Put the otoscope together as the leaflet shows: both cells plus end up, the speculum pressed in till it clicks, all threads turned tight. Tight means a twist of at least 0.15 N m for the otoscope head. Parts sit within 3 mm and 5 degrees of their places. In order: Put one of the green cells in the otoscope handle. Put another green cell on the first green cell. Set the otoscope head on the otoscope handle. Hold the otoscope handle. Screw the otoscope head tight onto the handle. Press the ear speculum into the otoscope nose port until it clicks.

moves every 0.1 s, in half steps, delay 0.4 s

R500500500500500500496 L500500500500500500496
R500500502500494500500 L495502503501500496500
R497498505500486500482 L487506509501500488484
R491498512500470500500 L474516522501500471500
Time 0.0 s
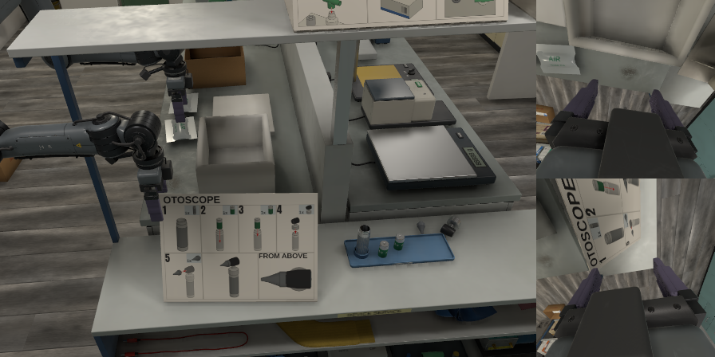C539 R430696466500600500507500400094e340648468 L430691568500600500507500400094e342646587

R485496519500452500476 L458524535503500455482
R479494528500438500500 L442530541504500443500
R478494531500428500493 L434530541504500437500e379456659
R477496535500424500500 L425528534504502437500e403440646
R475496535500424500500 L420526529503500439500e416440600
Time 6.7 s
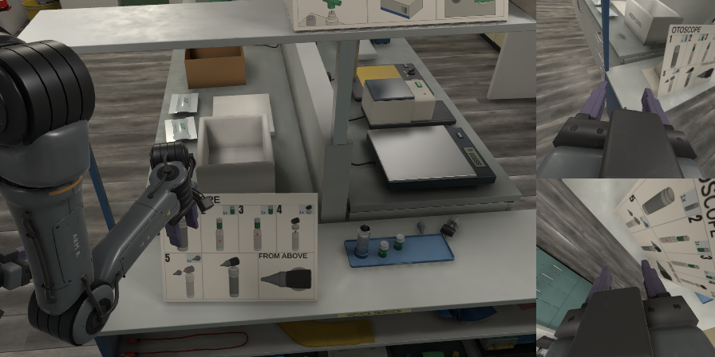C539 R455698442500600500543500590055e431647357 L373709438539544581590500457063e287630388

B520437527
B520435527
B521433528
B522431529
B522430529
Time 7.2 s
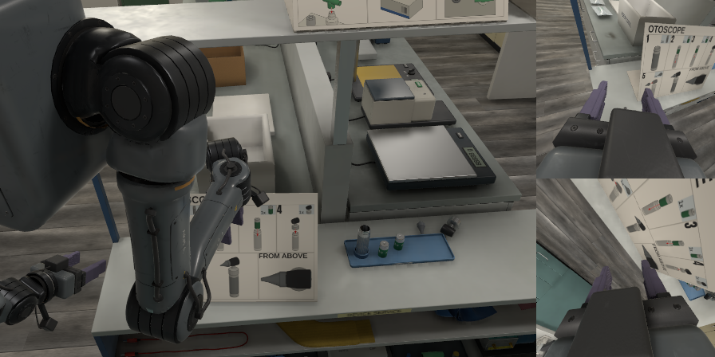C539 R481698445500600500535500594055e467647358 L400709433531544584594500465063e322630374

B522430529
B522431529
B522430529
B521431529
B521431528
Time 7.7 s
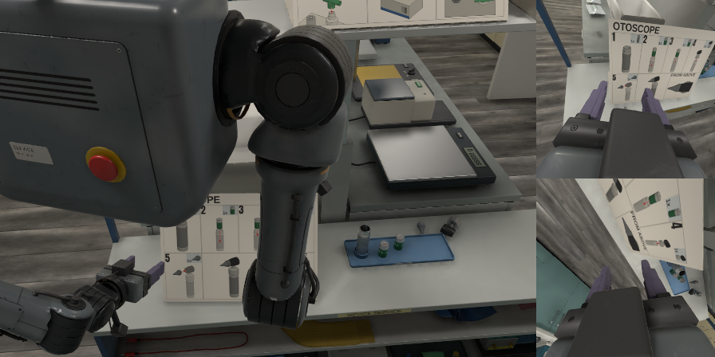C539 R517698452500600500523500597055e509647363 L437709430521544587597500477063e363630363

B521433528
B521435527
B520437526
B519438526
B518441525
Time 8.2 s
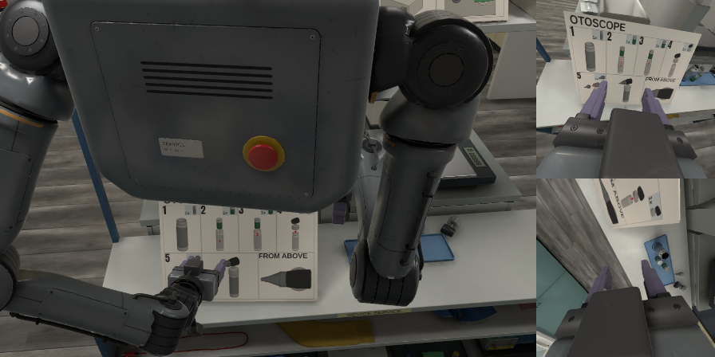C539 R548698462500600500512500599055e551647373 L472709431511544589599500488063e405630357

B517444523
B517447522
B516450521
B514454519
B512458517
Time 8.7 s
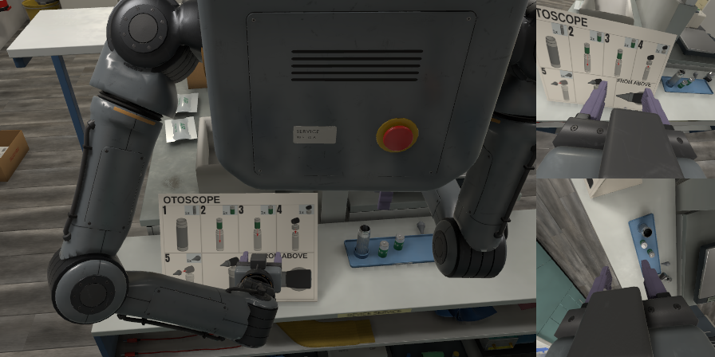C539 R572698472500600500504500600055e586647385 L498709435503544590600500496063e442630355

B511462516
B510466514
B509471512
B507476510
B506480508
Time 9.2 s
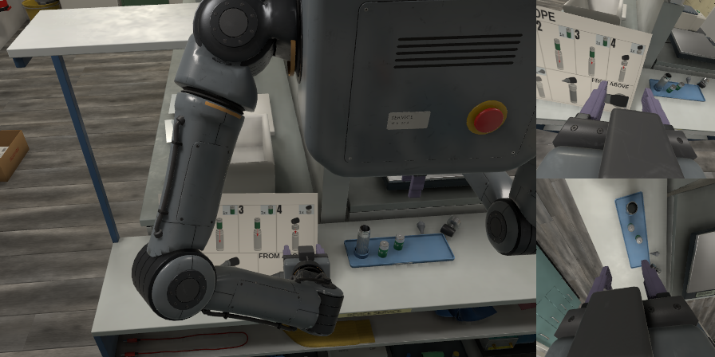C539 R591698482500600500496500600055e611647397 L520709440497544590600500504063e470630356

B505485506
B503490505
B501494503
hold
hold
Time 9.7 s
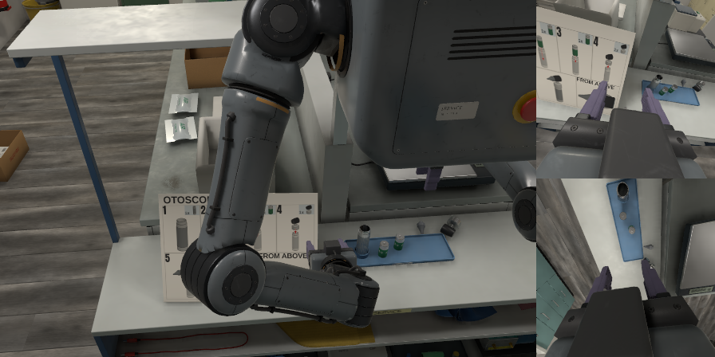C539 R600698488500600500493500600055e623647403 L531709443494544590600500507063e484630358

hold
hold
hold
R500504500 L500504500
R500514500e500514500 L500514500e500514500
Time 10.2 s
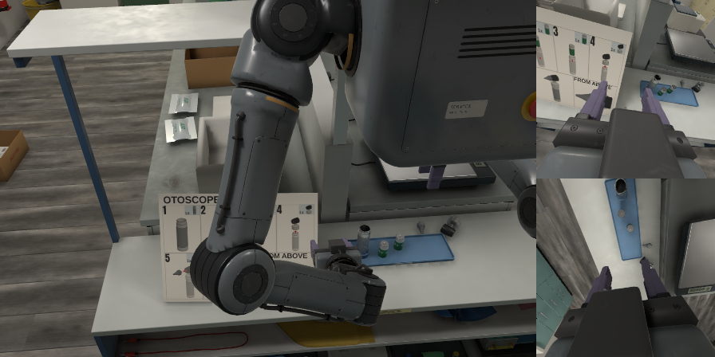C539 R601698489500600500492500600055e625647404 L532709443493544590600500508063e485630358

R500528500e498532499 L500528500e498530499
R500542500e500542500 L500542500e500542500
R500552500e506542502 L500552500e506546502
R500550500e506542502 L500550500e506544502
R500544500e502540501 L500544500e502542501
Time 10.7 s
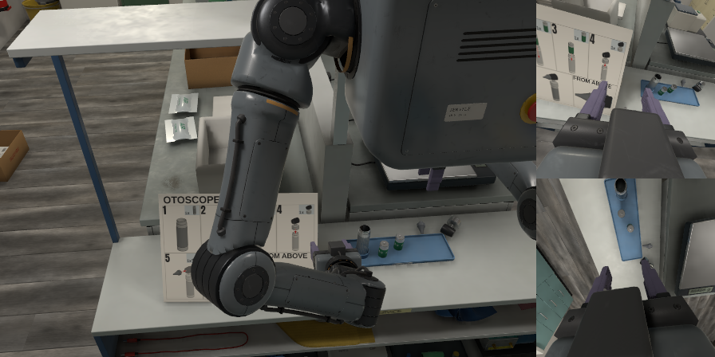C539 R601702489500600500492500600055e625650404 L532712444493544590600500508063e486633358

R498540499e500540500 L500540500e500540500
R500540500e500540500 L500540500e500540500
R500538500e498540499 L500538500e498540499
R500540500e498540499 L500540500e498540499
R500538500e498540499 L500538500e498540499
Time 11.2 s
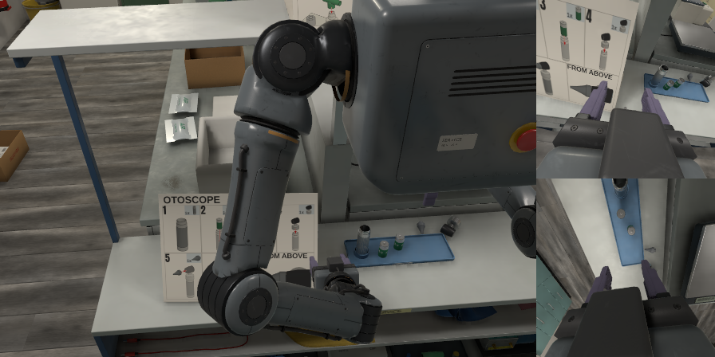C539 R601716489500600500492500600055e626662404 L532726444493544590600500508063e487645358

R500528500e494540498 L500528500e495536497
R500512500e492526498 L500512500e493522496
hold
L500500500
hold
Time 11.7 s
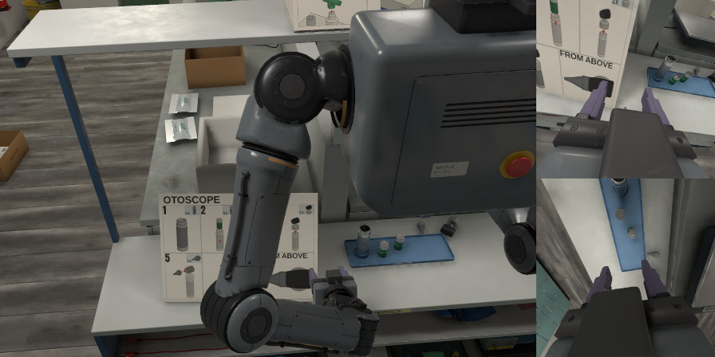C539 R601725489500600500492500600055e625673404 L532735444493544590600500508063e486656358

hold
R492514500
R480528499
R465548499
R452566500
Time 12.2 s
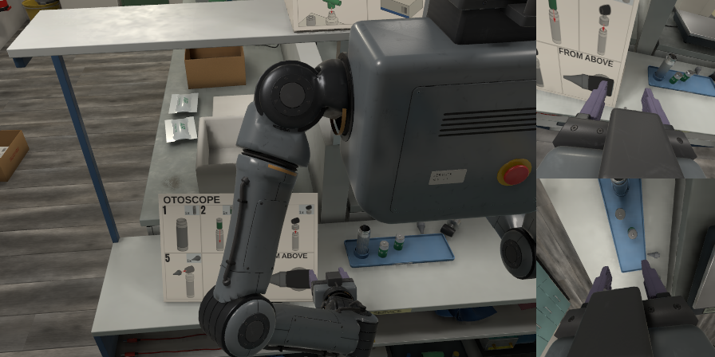C539 R601725489500600500492500600055e625674404 L532736443493544589600500508063e485657357

R449572497
R451568497
R457560497
R461552498
R469542500
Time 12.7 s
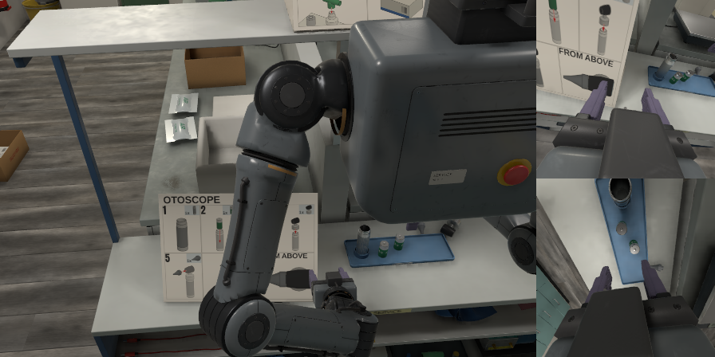C539 R591739488501600500492500600055e632675411 L532736444493544590600500508063e485657357

R477532500
R484520498
R490512499
hold
hold
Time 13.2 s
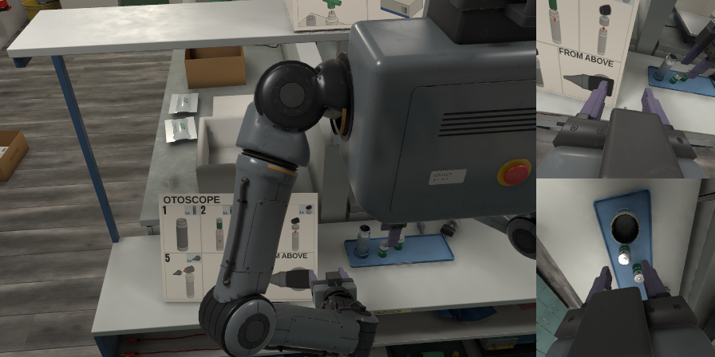C539 R581752488500600500492500600055e634675420 L532736444493544590600500508063e485657357

hold
hold
R500510500500502500500
R502518501
R502522501
R502522501
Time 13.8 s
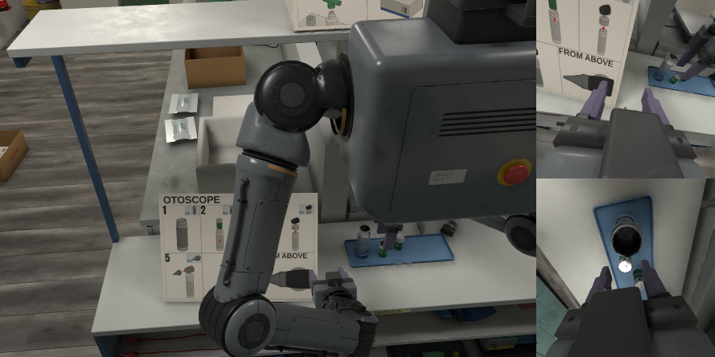C539 R580754488500600500492500600055e634675421 L532736444493544590600500508063e485657357

R500516500
R500510500
hold
hold
hold
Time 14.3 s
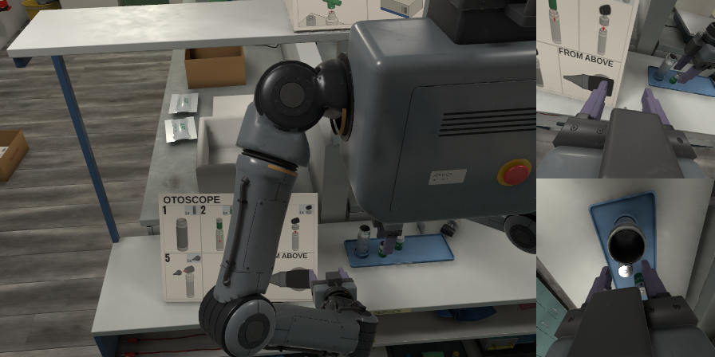C539 R580759488500600500493500600055e634675423 L532736444493544590600500508063e485657357

R500500500500500500460
R500500500500500500460
R500500500500500500460
hold
R500500500500500500460
R500500500500500500465
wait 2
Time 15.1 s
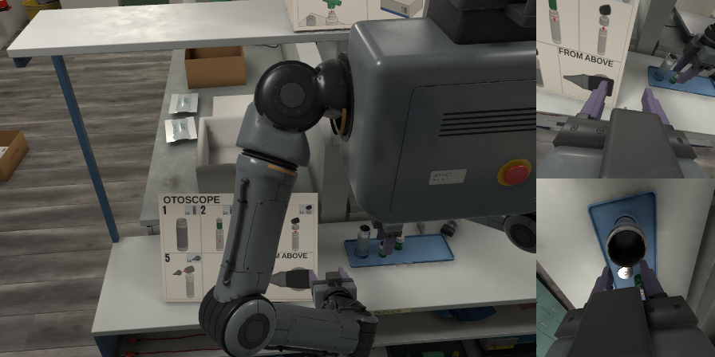C539 R580760488500600500493500600028e634675423 L532736444493544590600500508063e485657357

R500492500
R500478500
R500454500
R500428500
R498410499
R498404499
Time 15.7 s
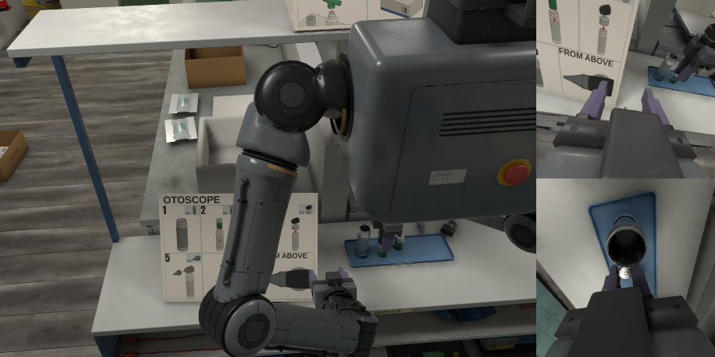C539 R580758488500600500493500600024e634675422 L532736444493544590600500508063e485657357

R485412502
R465426505
R448448507
R442478507
R448502507
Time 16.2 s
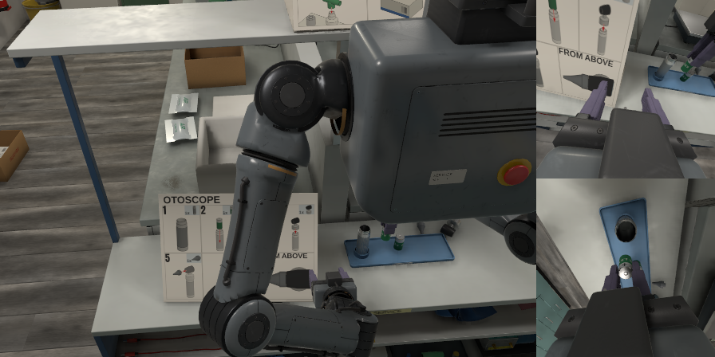C539 R580736488500600501493499600024e629675414 L532736444493544590600500508063e485657357

R461512506
R475516502
R490514499
R498510499
hold
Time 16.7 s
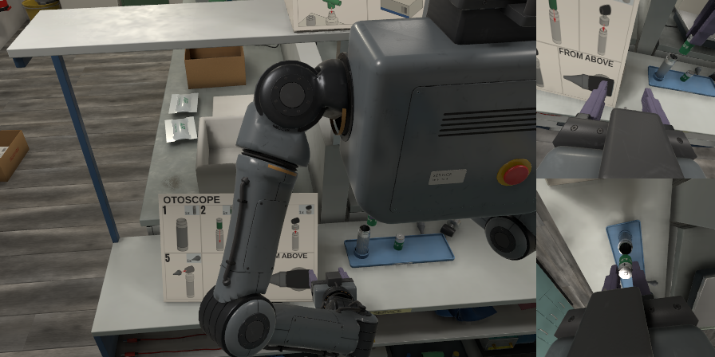C539 R567729490500600500493500600024e622675421 L532736444493544590600500508063e486657357

hold
hold
hold
hold
R502502501
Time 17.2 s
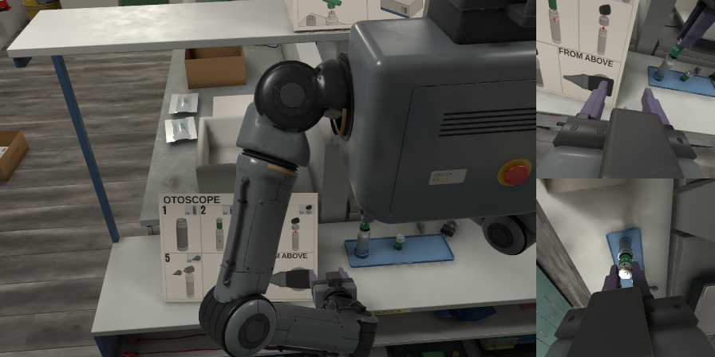C539 R564731490500600500493500600024e622674422 L532736444493544590600500508063e486657357

R501504502
R502506501
R500508500
R500512500
R500516500
R500520500
R500522500
R502522501
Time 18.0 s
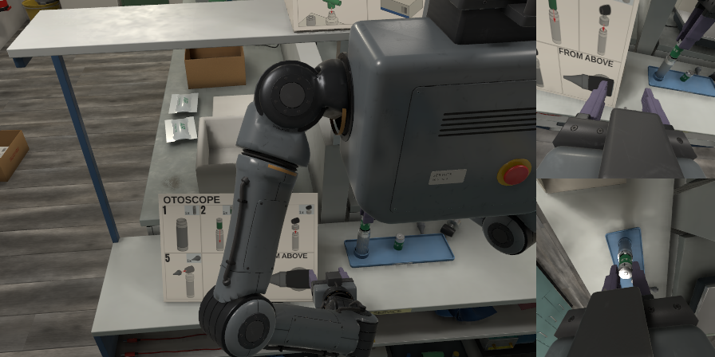C539 R565733490500600500493500600024e623675422 L532736443493544590600500508063e485657357

R502520501
R500512500
R498508499
hold
hold
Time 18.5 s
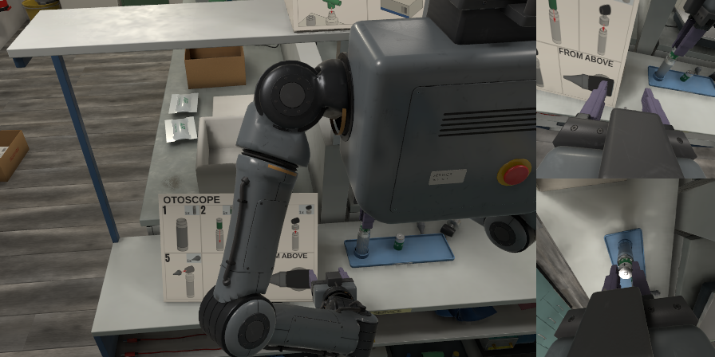C539 R565739490500600500493500600024e624674424 L532736444493544590600500508063e485657357

hold
R500500500500500500531
hold
hold
hold
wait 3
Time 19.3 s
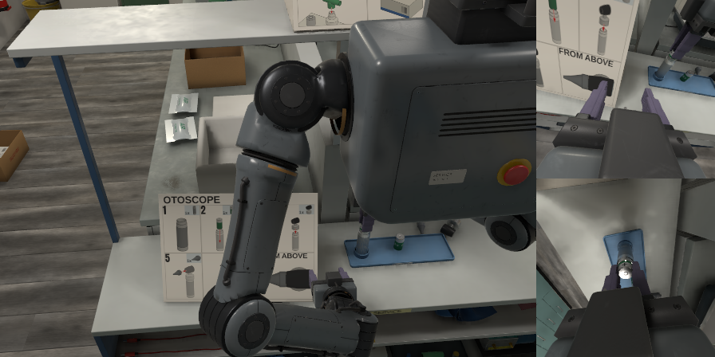C539 R565741490500600500493500600024e625674425 L532736444493544590600500508063e485657357

hold
R508500500
R522498502
R544500506
R570506508
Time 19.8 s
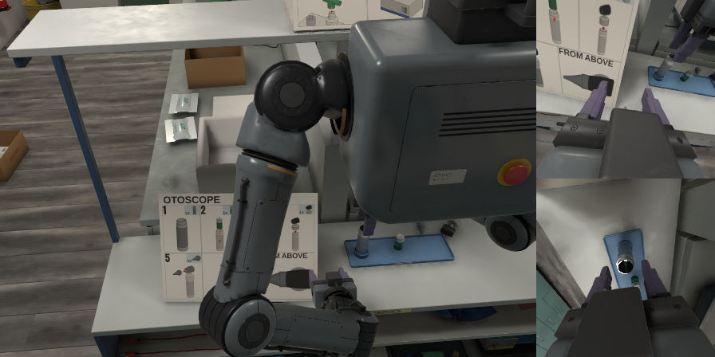C539 R565741490500600500493500600055e625674425 L532736444493544590600500508063e485657357

R582516512
R579526515
R568532516
R557534513
R539534508
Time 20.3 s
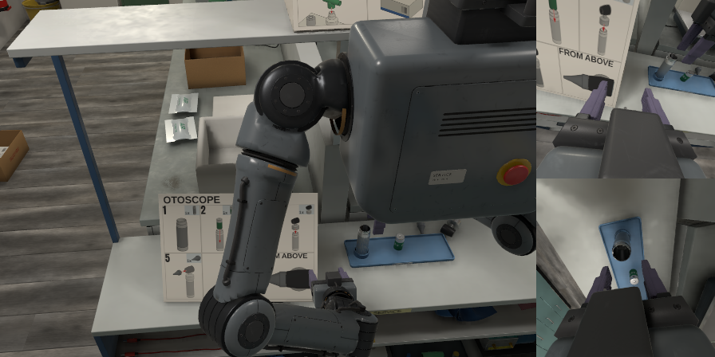C539 R579742492500600500493500600055e630675420 L532736443493544589600500508063e485657357

R523534506
R512528503
R504518501
R500510500
hold
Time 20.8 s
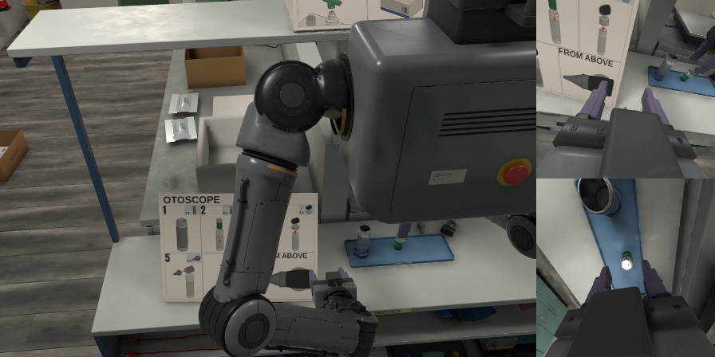C539 R592750494500600500493500600055e635675420 L532736443493544590600500508063e485657357

hold
hold
R500508500
R502518501
R502522501
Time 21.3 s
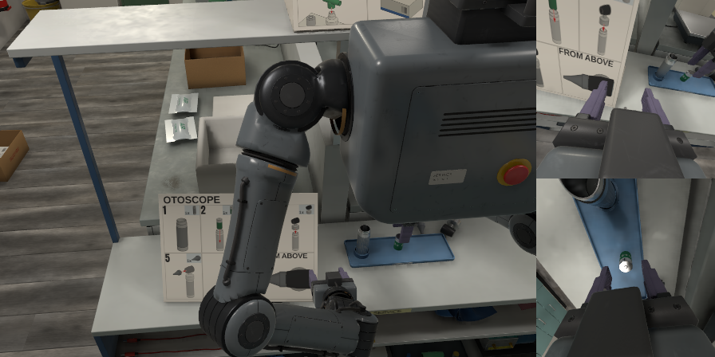C539 R593754495500600500493500600055e636675421 L532736444493544590600500508063e485657357

R502520499
R500516500
R502510501
R500504500
hold
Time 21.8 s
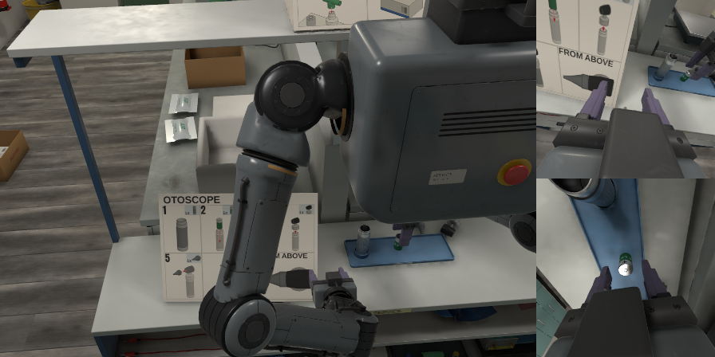C539 R593759495500600500493500600055e637674423 L532736444493544590600500508063e485657357

hold
hold
R500500500500500500460
R500500500500500500460
R500500500500500500460
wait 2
R500500500500500500460
hold
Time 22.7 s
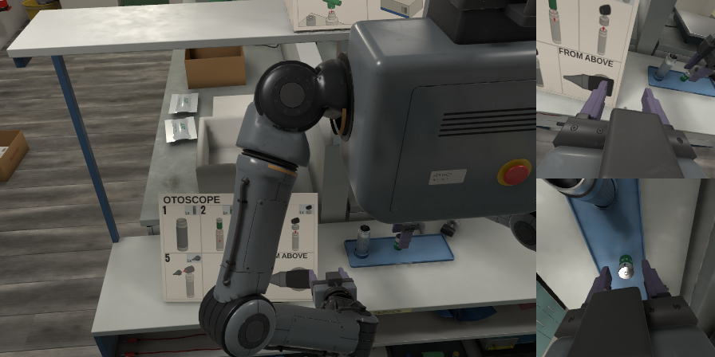C539 R593760495500600500493500600055e637674424 L532736444493544590600500508063e485657357

hold
R500492500
R500476500
R500452500
R500426500
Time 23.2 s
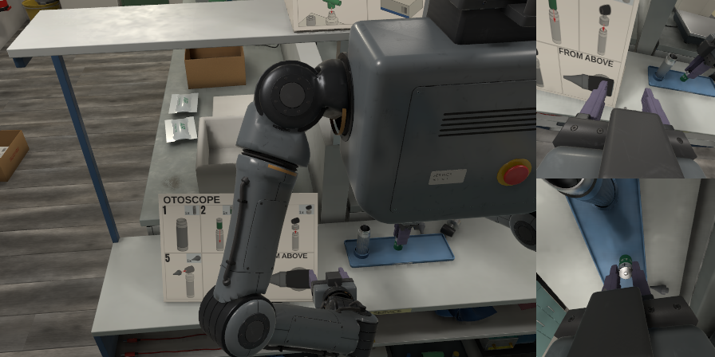C539 R593760495500600500493500600024e637674424 L532736444493544590600500508063e485657357

R498408499
R496402501
R480412499
R451430491
R427452487
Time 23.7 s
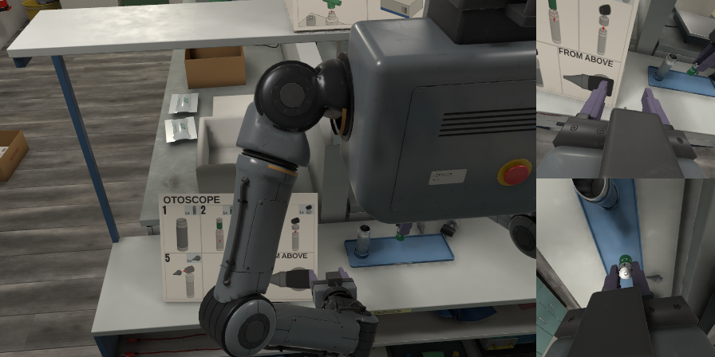C539 R593744495500600501493499600024e633675417 L532736444493544590600500508063e485657357

R417478486
R419496487
R429502487
R442506491
R458512493
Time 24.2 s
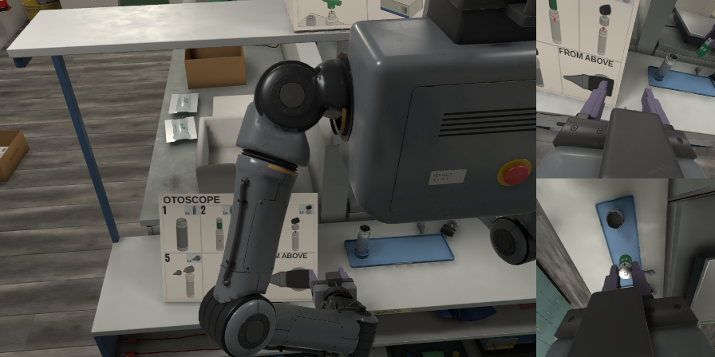C539 R579728492500600500493500600024e623675416 L532736443493544590600500508063e486657357

R476516496
R490514497
R498510499
hold
hold
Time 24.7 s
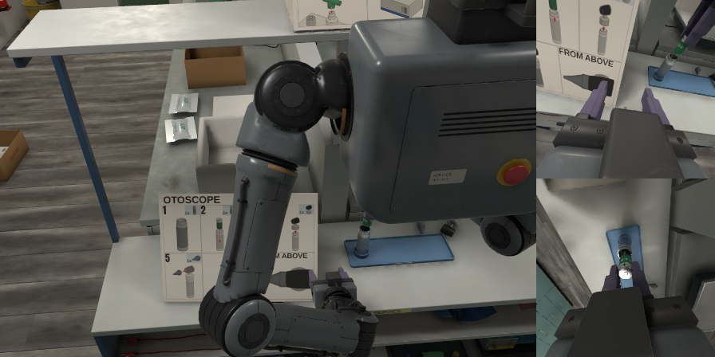C539 R565730490500600500493500600024e621674422 L532736444493544590600500508063e486657357

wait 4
R499502502
R499506502
R500508500
R500512500
R500516500
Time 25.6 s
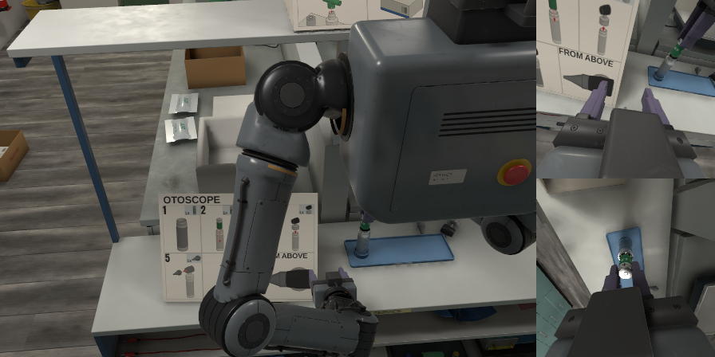C539 R565732490500600500493500600024e622674422 L532736444493544590600500508063e485657357

R502520501
R502522501
R500522500
R500520500
R500514500
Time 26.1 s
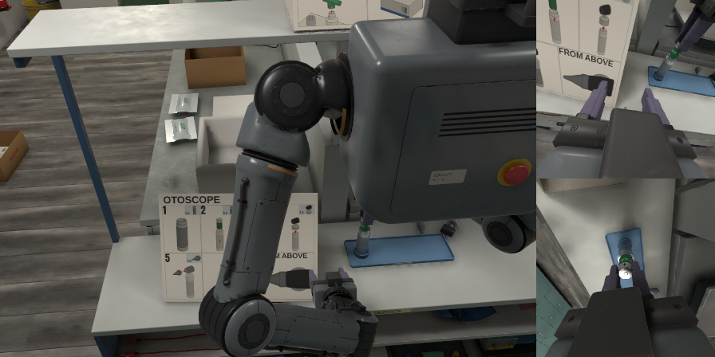C539 R565735490500600500493500600024e623674424 L532736444493544590600500508063e485657357

R500508500
hold
hold
R500500500
hold
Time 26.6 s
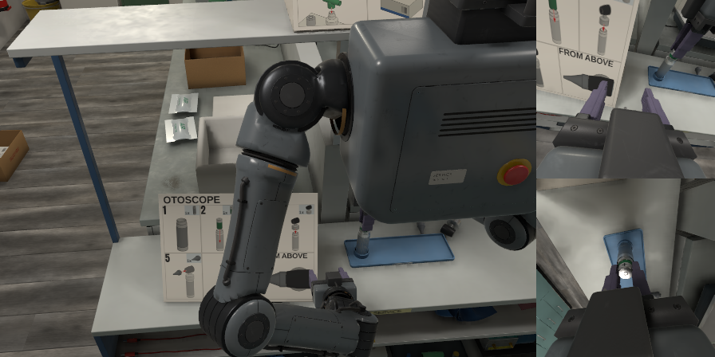C539 R565740490500600500493500600024e625674425 L532736444493544590600500508063e485657357

R500500500500500500526
hold
hold
hold
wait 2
R502500501
